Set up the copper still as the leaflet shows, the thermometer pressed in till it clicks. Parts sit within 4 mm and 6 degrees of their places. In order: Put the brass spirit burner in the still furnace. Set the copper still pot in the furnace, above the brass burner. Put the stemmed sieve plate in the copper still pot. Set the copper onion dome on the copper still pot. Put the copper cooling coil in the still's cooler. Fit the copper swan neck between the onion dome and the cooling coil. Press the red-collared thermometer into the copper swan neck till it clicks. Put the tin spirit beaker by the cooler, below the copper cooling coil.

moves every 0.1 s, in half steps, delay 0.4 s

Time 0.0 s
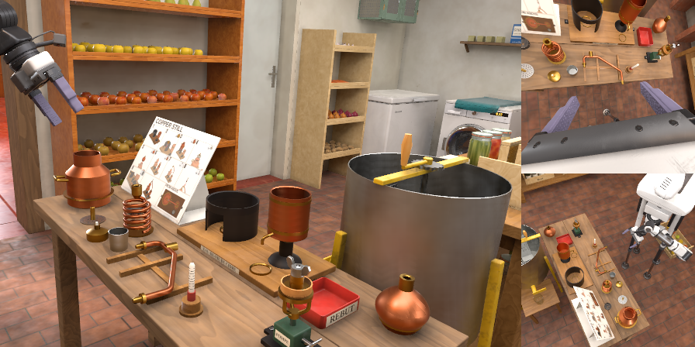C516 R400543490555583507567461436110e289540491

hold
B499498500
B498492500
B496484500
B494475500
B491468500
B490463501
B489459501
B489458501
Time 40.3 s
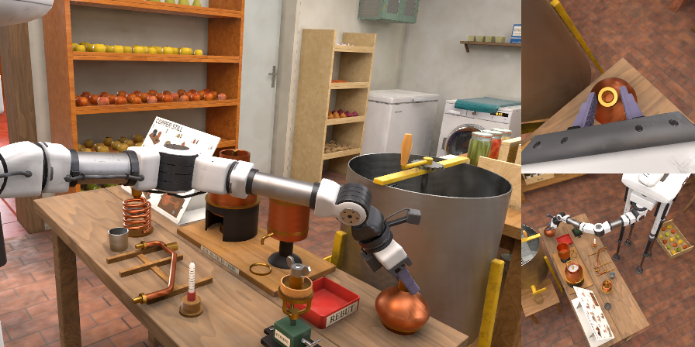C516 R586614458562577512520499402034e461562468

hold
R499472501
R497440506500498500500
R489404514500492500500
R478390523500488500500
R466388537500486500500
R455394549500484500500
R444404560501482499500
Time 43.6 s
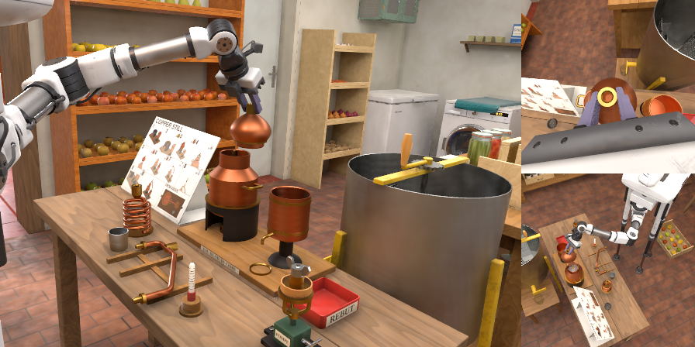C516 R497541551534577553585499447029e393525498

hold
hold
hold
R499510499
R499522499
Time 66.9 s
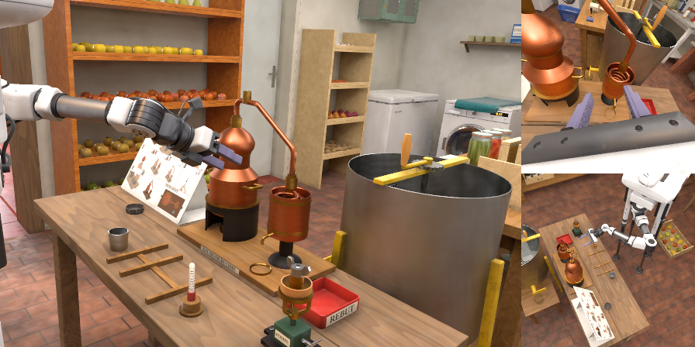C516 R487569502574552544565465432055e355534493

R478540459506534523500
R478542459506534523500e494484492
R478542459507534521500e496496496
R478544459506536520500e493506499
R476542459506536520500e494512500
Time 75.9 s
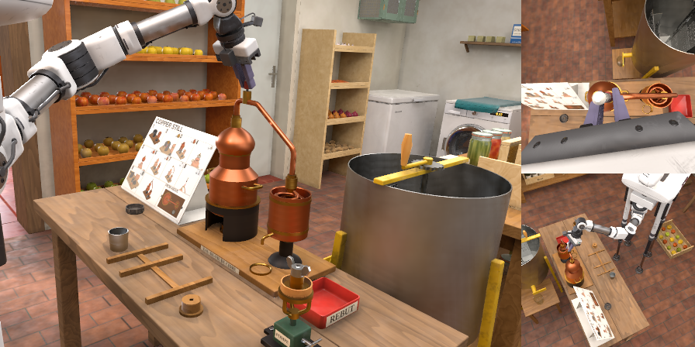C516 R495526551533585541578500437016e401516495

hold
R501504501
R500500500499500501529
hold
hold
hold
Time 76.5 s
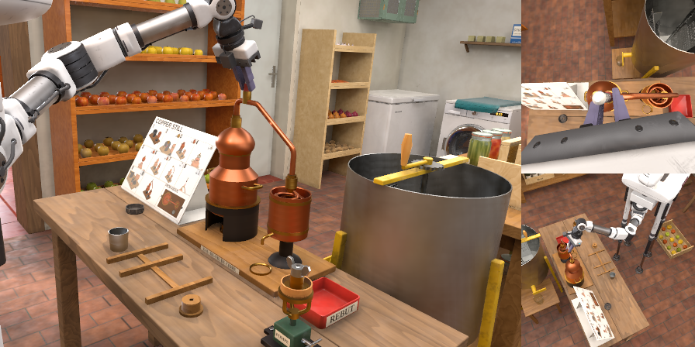C516 R495528551533585540578500437016e401517495

hold
hold
R499496499
R491478489
R480466480500498500539
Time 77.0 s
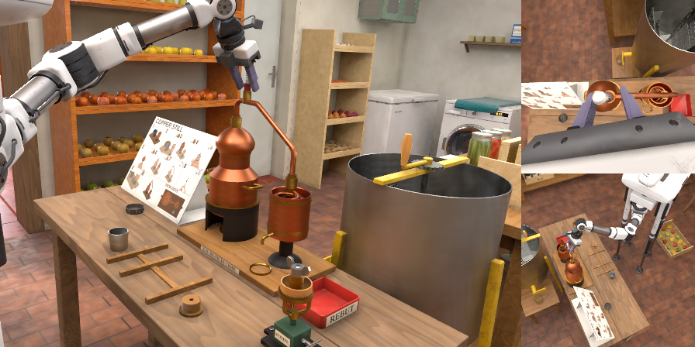C516 R495528551533586540578500437045e401517495

R456490471501496499500
R432534470501492499500
R421570472501490499500
R423584475500488500500
R428590477500488500500
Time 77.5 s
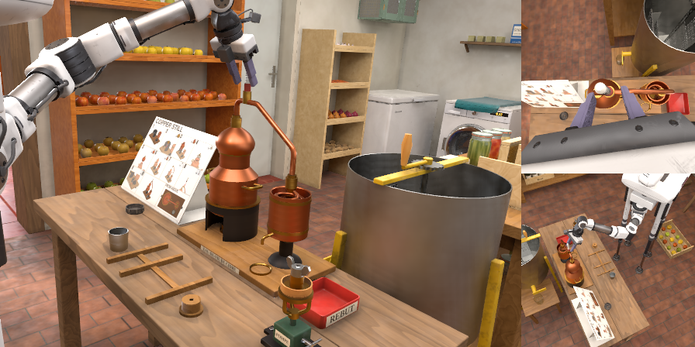C516 R491524547532585541578500438045e397515494

R428592477500488500500
R428592479501486499500e416548494
R428592479501484499500e422552491
R428592479503484500500
R428590479503486500500
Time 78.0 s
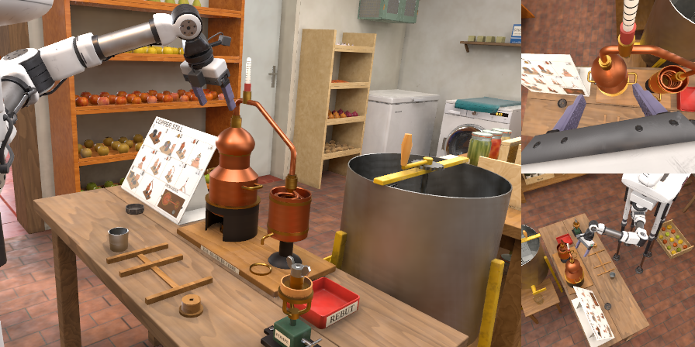C516 R474541542529585545584500445084e376522496

R428592479501484499500
R429592481501484499500
R431594479500484500500
R431592479501484501500
R429592481501484499500
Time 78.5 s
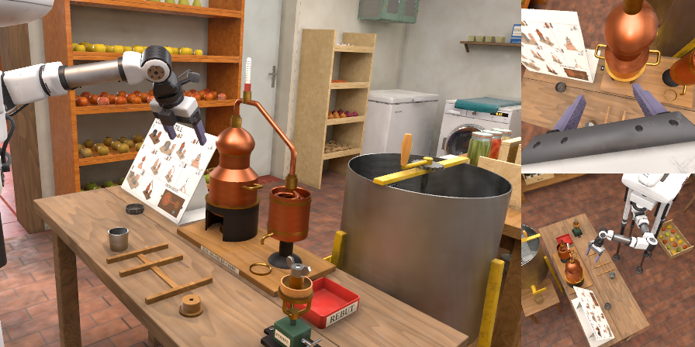C516 R456564537524583550590500456084e356534493

R429592481501484499500
R429592481501486499500
R431592479503486500500
R431592479503486500500
R431592479501488499500
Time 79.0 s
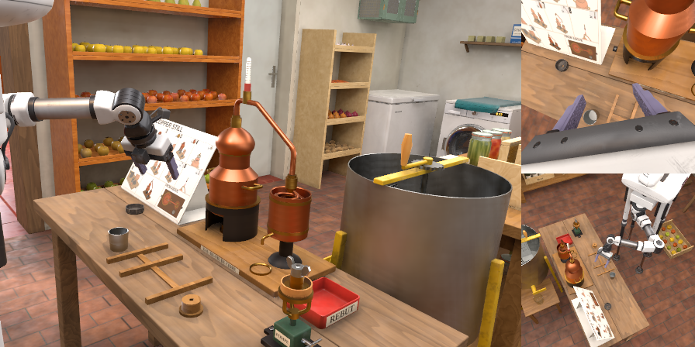C516 R439587532518582554595499469084e340545486

R435588481501490499500
R439580482500490500500
R455562486
R467542490500496500500
R484522496
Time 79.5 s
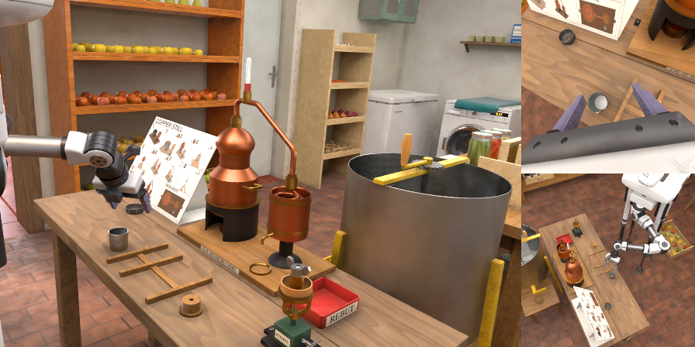C516 R421610527513581558598499480084e327558475

R493508499
hold
hold
R502518510
R503538520
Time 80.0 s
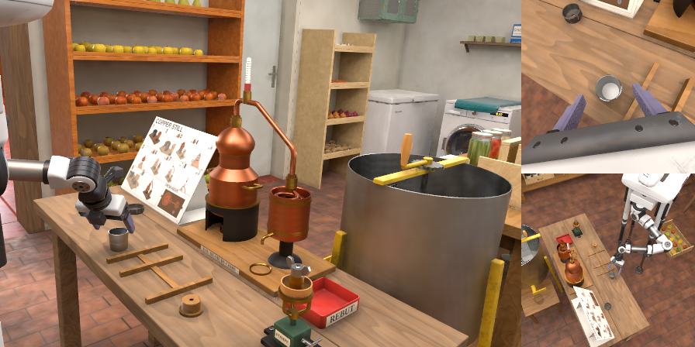C516 R412622525510580559599499485084e320566465

R504548524
R504546524
R503538520
R503532517
R502518510
hold
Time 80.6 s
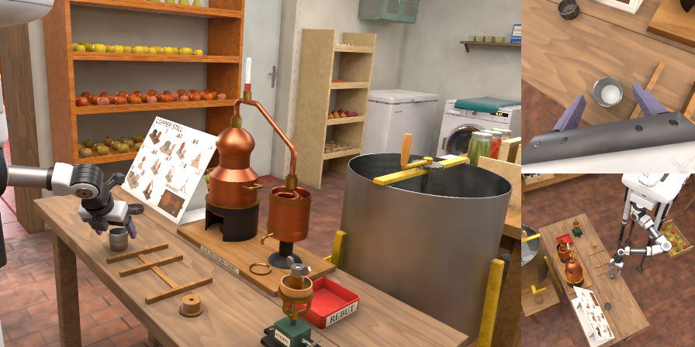C516 R413628528510581558599499485084e321569466

R500500500
R500500500500500500495
hold
hold
hold
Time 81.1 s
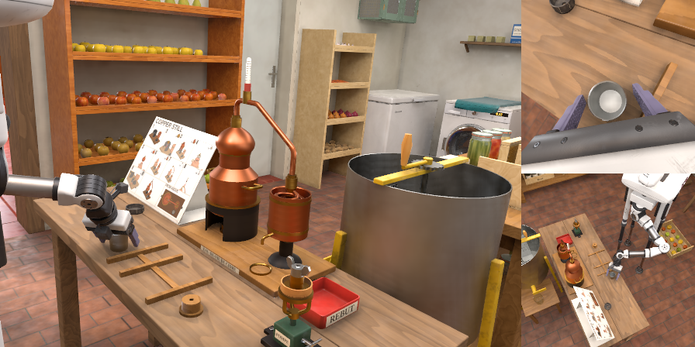C516 R413634532510581558599499485084e323573467

R500500500500500500495
hold
R500500500500500500495
hold
R500500500500500500495
hold
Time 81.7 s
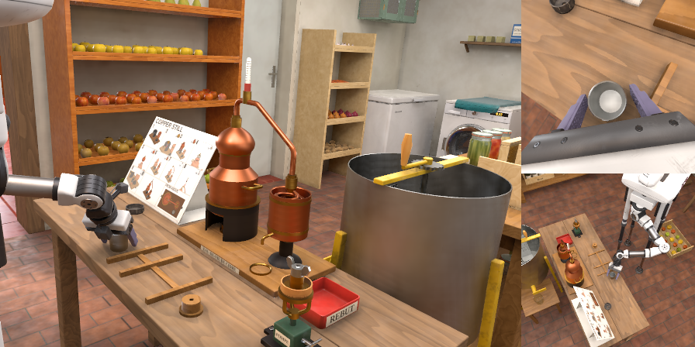C516 R413634532510581558599499485074e323573467

R500500500500500500495
hold
R500500500500500500495
hold
R500500500500500500495
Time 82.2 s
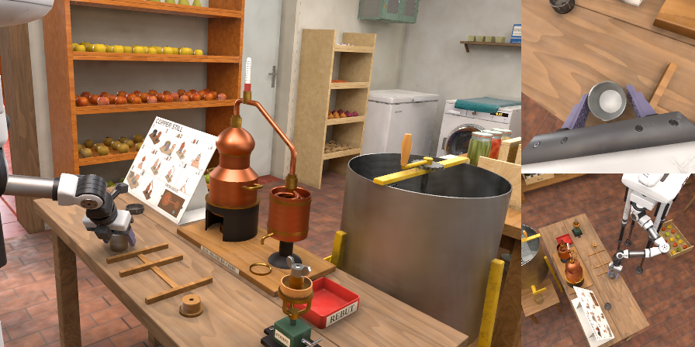C516 R413634532510581558599499485064e323573467

hold
R500500500500500500495
hold
hold
hold
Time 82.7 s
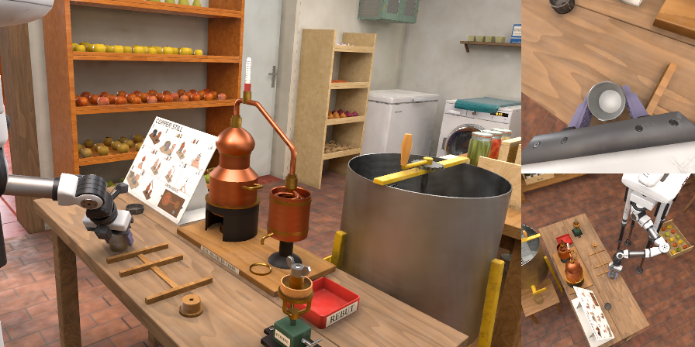C516 R413634532510581558599499485050e323573467

R507476496e503484508
R520454491500504500500e504472516
R551444480500510500500e517472531
R577454467500516500500e536484544
R600468458500522500500e551496553
R604480457501524501500e560502556
R608492455500524500500e567506557
R608494455501526499500
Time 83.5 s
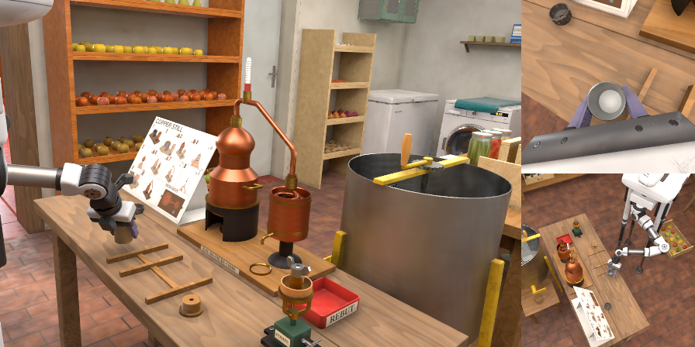C516 R420626529513581558598499480050e324569470

R608498455500528500500
R608500455500528500500
R610502454500528500500
R610504454500528497500
R608504455500528497500e587504535
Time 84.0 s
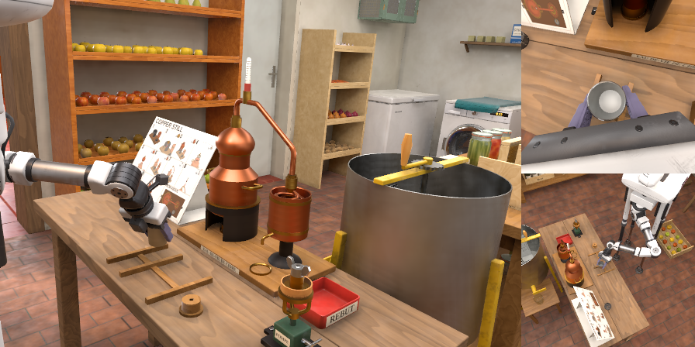C516 R449622516525580554591499458050e343570486

R607506457500526500500
R607506457500526500500
R609508458500524500500
R603510464501520499500
R594512469501516499500
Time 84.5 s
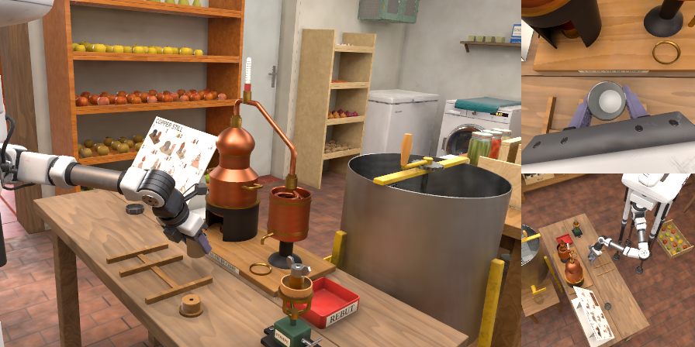C516 R473623506537580547580499440050e360572494

R572510481499512499500
R551508491499508499500e542500502
R524504498
hold
R500500500
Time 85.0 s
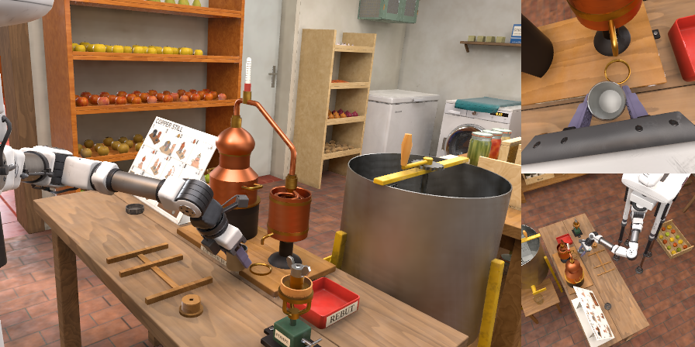C516 R499626497544580540568499427050e384574498

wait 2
R511500508500502500500
R523500520
R531502528
R531502528499500501500
R530506524
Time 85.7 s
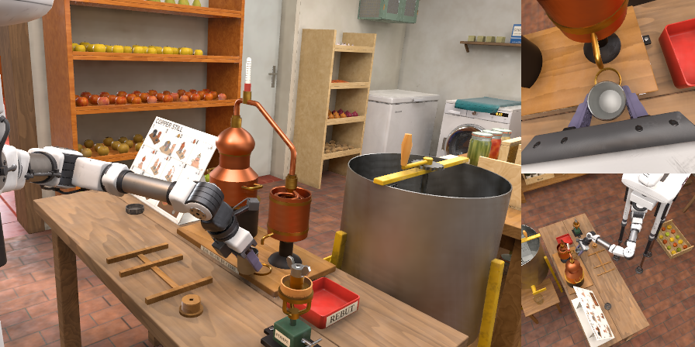C516 R503627496545580539566499425050e390574499

R523510520
R513516510
R504514504
R500510500
hold
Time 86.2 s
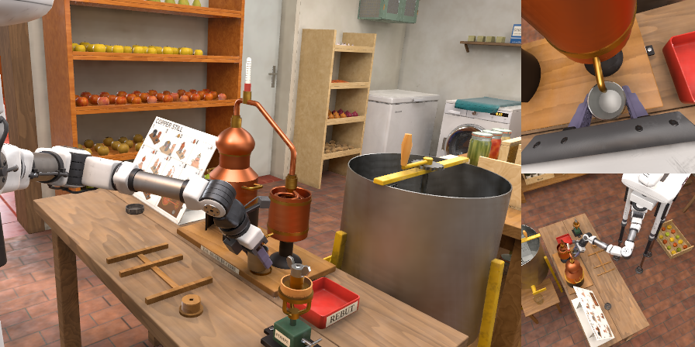C516 R511628502545581538566499425050e396574499

hold
R500504500500500500525
hold
hold
hold
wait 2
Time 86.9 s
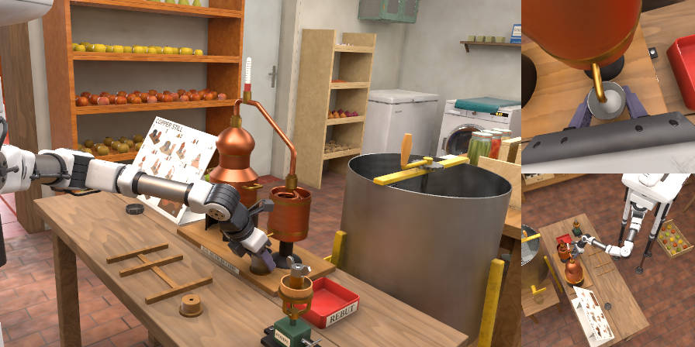C516 R512630503545580538566499425050e396575498

R491492494
R481482485
R469468472
R457456461
R452442458
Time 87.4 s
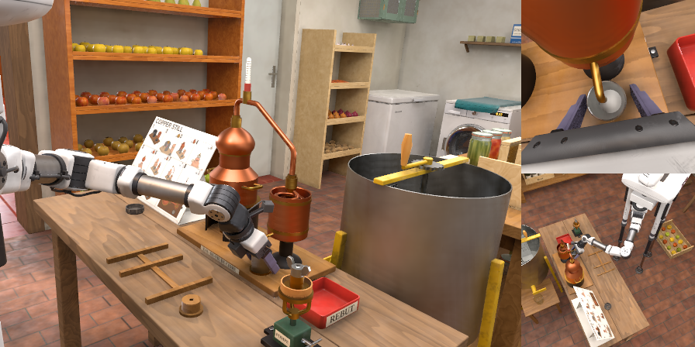C516 R512630503546580538566499425075e396575498

R453428459e469458509
R460424464e475456509
R466426469
R473440476
R481456485
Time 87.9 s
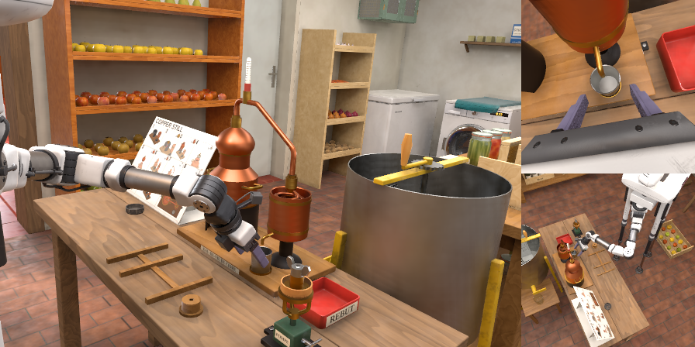C516 R504622496546580538566498425075e390572499

R490474490
R496488496
hold
hold
hold
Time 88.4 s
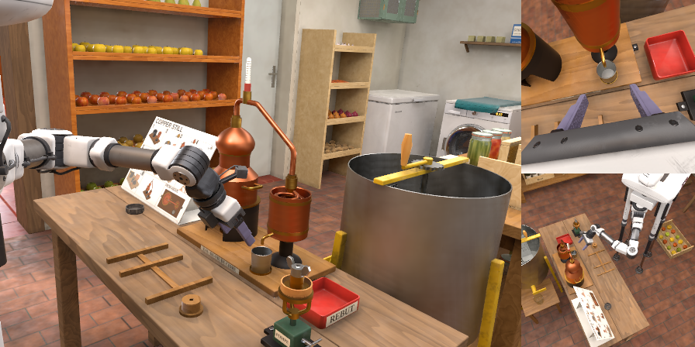C516 R495605489546580538566499425075e385563501

hold
hold
hold
hold
hold
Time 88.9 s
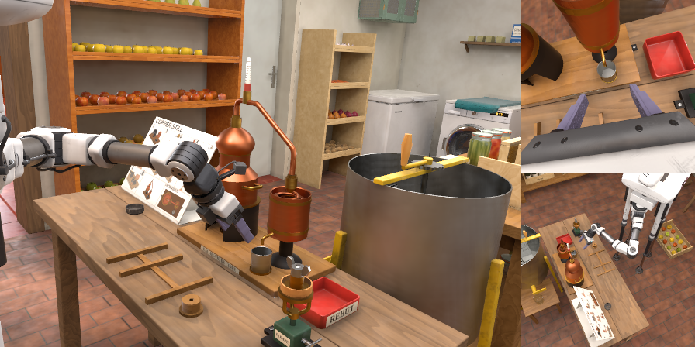C516 R495604488545580538566499425075e384563501

hold
hold
hold
hold
hold
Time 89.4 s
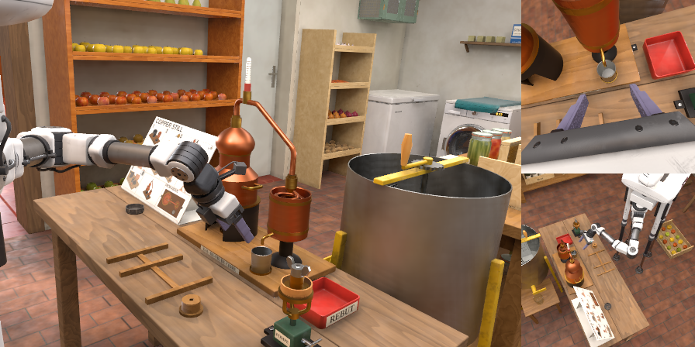C516 R495604488545580538566499425075e385563501

done
